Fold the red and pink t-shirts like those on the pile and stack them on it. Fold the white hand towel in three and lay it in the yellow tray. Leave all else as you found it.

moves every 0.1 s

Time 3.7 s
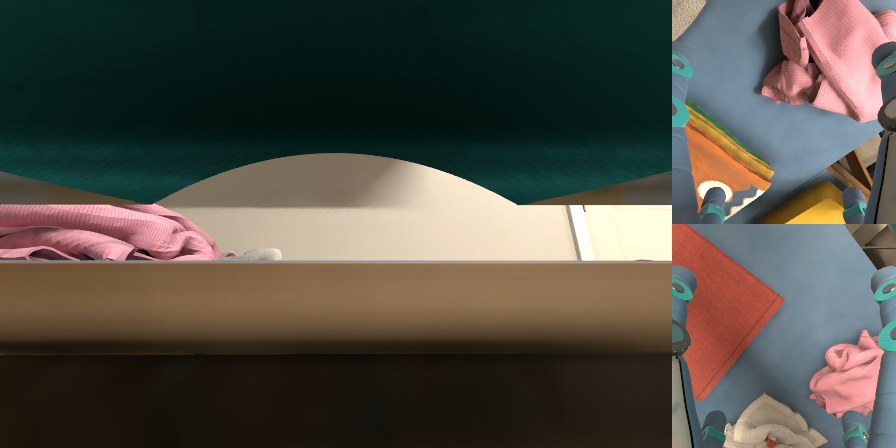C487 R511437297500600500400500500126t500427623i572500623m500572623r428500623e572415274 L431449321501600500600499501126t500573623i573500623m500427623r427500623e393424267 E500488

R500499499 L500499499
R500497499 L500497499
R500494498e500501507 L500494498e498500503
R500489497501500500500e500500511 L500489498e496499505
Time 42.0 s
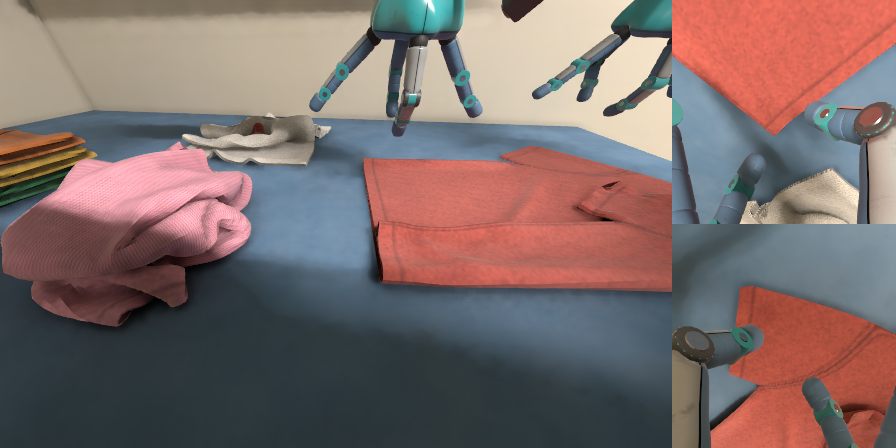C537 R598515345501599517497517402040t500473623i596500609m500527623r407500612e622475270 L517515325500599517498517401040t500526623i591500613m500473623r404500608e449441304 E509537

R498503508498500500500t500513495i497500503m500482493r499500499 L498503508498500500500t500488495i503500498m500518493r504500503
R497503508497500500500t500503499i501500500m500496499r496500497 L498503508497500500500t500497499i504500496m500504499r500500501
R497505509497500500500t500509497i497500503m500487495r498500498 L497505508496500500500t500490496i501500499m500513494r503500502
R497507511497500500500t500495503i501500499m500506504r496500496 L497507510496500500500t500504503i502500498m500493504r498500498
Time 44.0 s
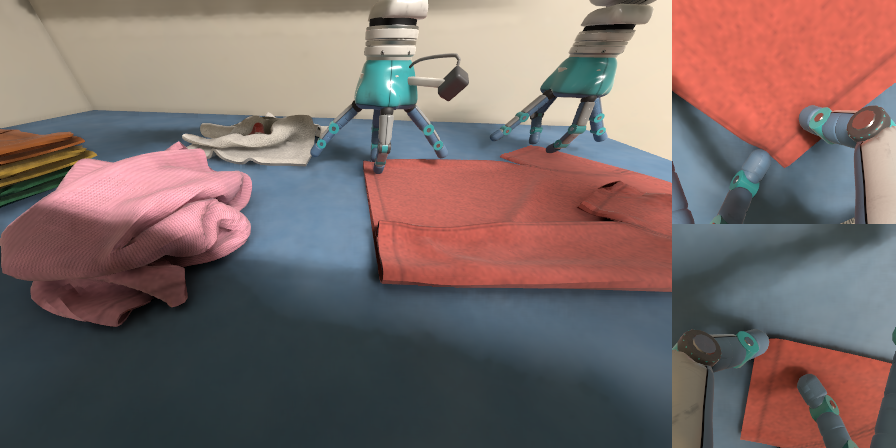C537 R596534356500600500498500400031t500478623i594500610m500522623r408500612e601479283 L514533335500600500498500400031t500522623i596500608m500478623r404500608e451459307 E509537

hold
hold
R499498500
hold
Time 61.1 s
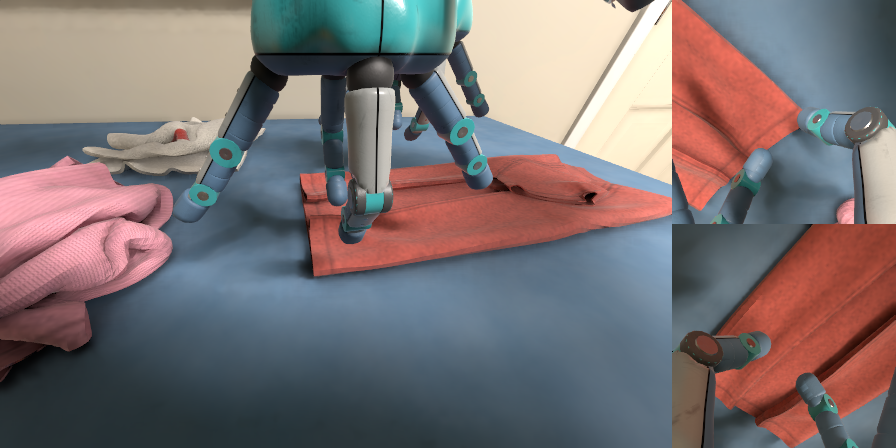C537 R517518320500600500520500402028t500479623i597500608m500521623r408500612e584475289 L501521282500600500520500402028t500521623i596500608m500480623r407500612e440436304 E509537

R454504503r498500498e457495507 L499502499
R459505502 L499502499
R467504500r498500498 L499502499
R474504499 L499502499
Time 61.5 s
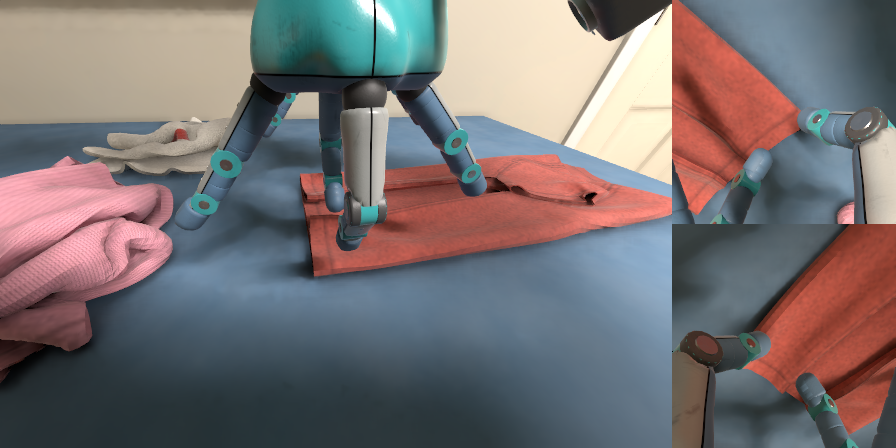C537 R501520321500600500520500402028t500479623i597500608m500521623r409500613e568474291 L500522282500600500520500402028t500521623i596500608m500480623r407500612e440437304 E509537

R480504499 L499502499
R484504498 L500502499e503499499
R487504498 L500503499
R490505498 L500502499
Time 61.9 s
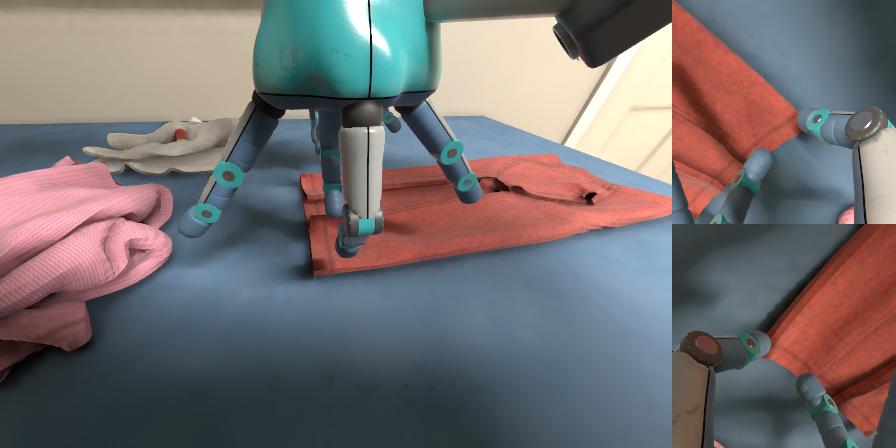C537 R494523320500600500520500402028t500479623i597500608m500521623r410500614e560474291 L500524282500600500520500402028t500521623i596500608m500480623r407500612e441437304 E509537

R492505497 L499502499
R495505497 L499502499
R498503497 L500501499
R499500498
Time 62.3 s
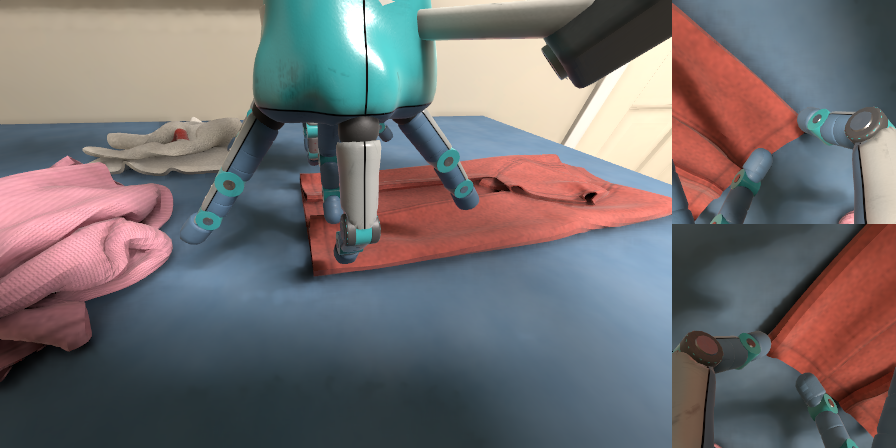C537 R492525319500600500520500402028t500479623i597500608m500521623r410500614e558476290 L500525282500600500520500402028t500521623i596500608m500480623r407500612e441437304 E509537

hold
hold
R501502499 L500503499
R501507499 L500507499501499501500
R502511500 L500511500
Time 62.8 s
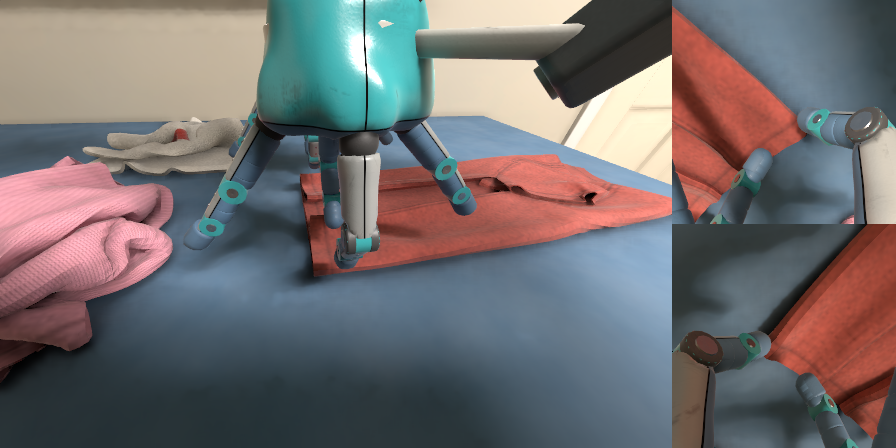C537 R492527319500600500520500402028t500479623i597500608m500521623r410500614e559477290 L500527282500600500520500402028t500521623i596500608m500480623r407500612e442438305 E509537

R502512500 L500513500
R502512499 L499512499
R501509499 L500509499
R501504499 L500504499
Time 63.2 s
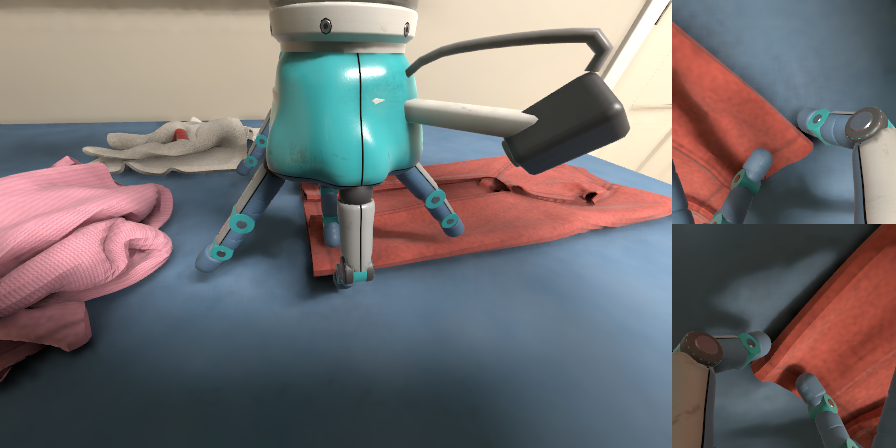C537 R493531319500600500520500402028t500479623i597500608m500521623r410500614e559480290 L500531282499600500520501402028t500521623i596500608m500480623r407500612e444442305 E509537

hold
hold
hold
R500499499 L500499499
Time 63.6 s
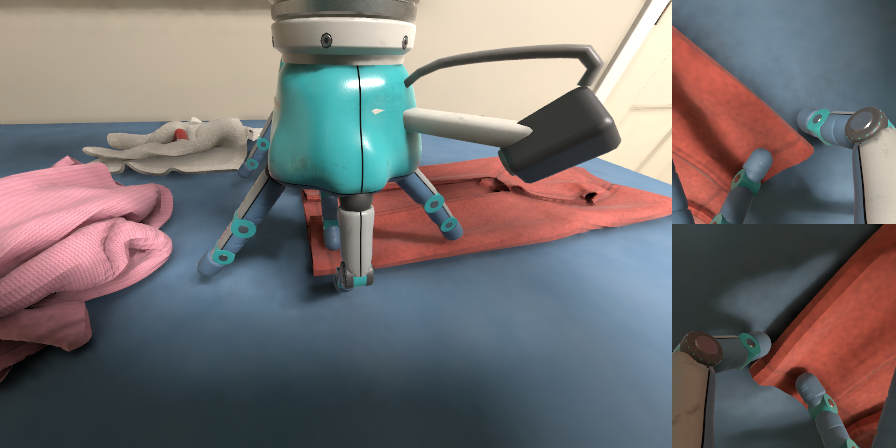C537 R493532319500600500520500402028t500479623i597500608m500521623r410500614e559480290 L500532282499600500521500402028t500521623i596500608m500480623r407500612e444442306 E509537

R500500499 L500500499
R500502499 L500501499
R500502500 L500502500
R500502500 L500502500
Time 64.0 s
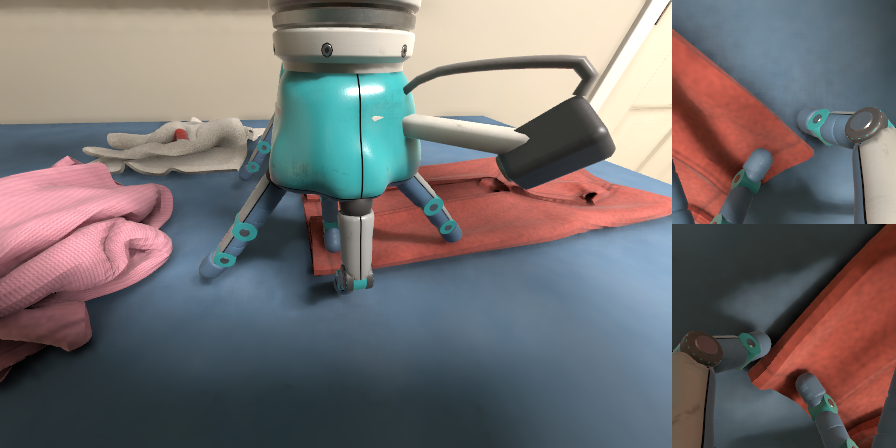C537 R493533319500600500520500402028t500479623i597500608m500521623r410500614e559480290 L500533282499600500521500402028t500521623i596500608m500480623r407500612e444443306 E509537

R499502499 L500502499
R499502499
R500502499
L500501499m500498501
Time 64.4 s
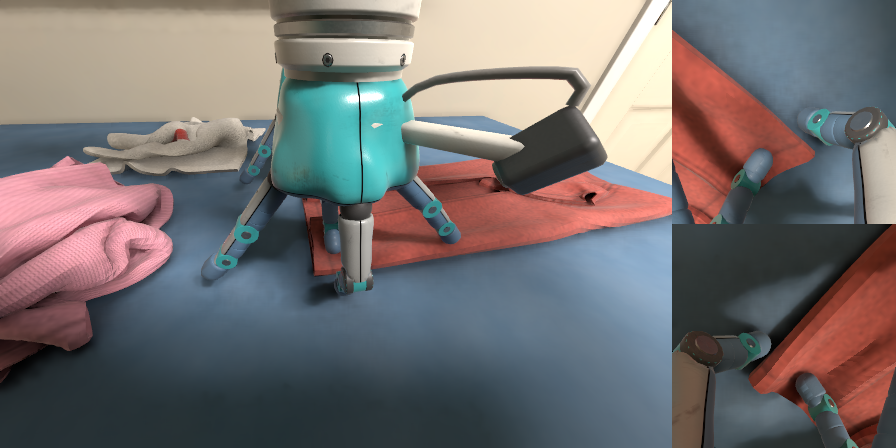C537 R493534319500600500520500402028t500479623i597500608m500520622r410500614e559481290 L500534282499600501521501402027t500521623i596500608m500480622r407500612e444443306 E509537

Rm500500501
hold
Lm500498502
R500501500500500500500m500501501
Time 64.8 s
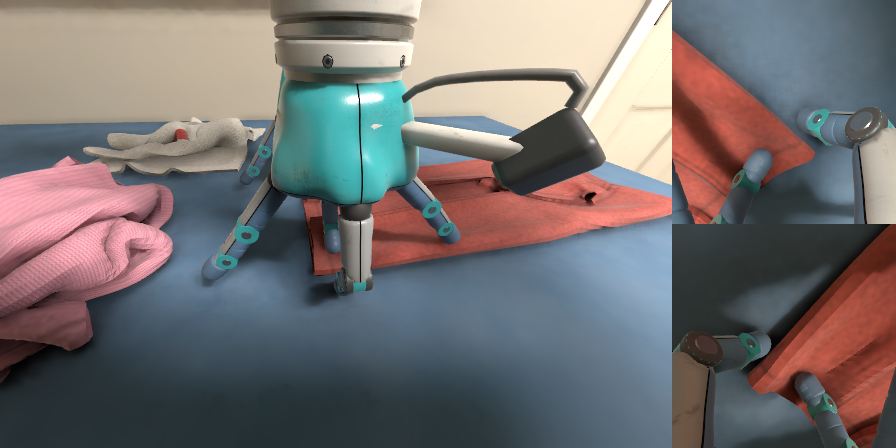C537 R493534319500600500520500402027t500479623i597500608m500520622r410500614e559481290 L500534282499600501521501402027t500521623i596500608m500480622r407500612e444443306 E509537

hold
Lm500497502
Rm500502502
Rt500505500m500497501r494500495 Lt500495500m500503501
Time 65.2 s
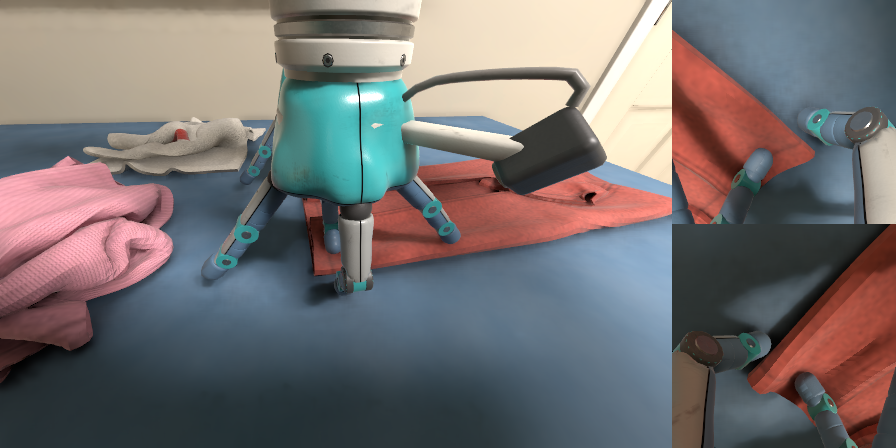C537 R493534319500600500520500402027t500479623i597500608m500520623r410500614e559481290 L500534282499600501521501402027t500521623i596500608m500480623r407500612e444443306 E509537

Rm500496501 Lm500504501
Rm500496500 Lt500495500
Rt500505500m500501500 Lt500495500m500499500
Rm500501500 L500501498t500495500
